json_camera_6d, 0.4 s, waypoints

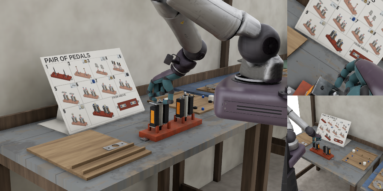R 54 29 1332, -10 98 18, -75 -19 64, 18, tips 16 21 107, 18 63 108, 6 45 63, -10 43 57, -22 42 52. Base. Camera 1261, 1 -97 -24
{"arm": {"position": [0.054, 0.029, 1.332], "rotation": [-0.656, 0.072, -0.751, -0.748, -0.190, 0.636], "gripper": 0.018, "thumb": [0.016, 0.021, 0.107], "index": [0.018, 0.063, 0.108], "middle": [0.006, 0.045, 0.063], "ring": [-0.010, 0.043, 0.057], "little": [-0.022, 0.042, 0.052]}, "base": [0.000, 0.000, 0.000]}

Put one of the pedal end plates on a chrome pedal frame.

{"arm": {"position": [0.053, 0.035, 1.333], "rotation": [-0.656, 0.073, -0.751, -0.749, -0.189, 0.635], "gripper": 0.002, "thumb": [0.015, 0.023, 0.106], "index": [0.019, 0.058, 0.106], "middle": [0.006, 0.045, 0.063], "ring": [-0.010, 0.042, 0.056], "little": [-0.022, 0.042, 0.052]}, "base": [0.000, 0.000, 0.000]}
